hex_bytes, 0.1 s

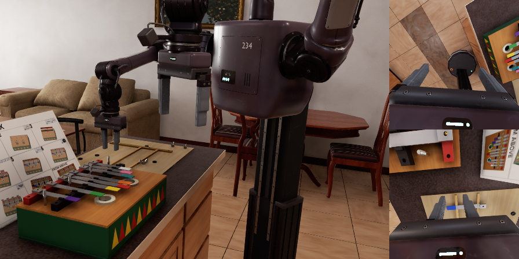R -298 398 1297, 1 100 0, -95 1 32, 38. L -19 138 692, 0 100 0, -63 0 78, 110. Base. Camera 548, 1 24 97, 100 -5 0

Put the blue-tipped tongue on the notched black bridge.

7348C588A800800800A8B800800800800800800000800800800
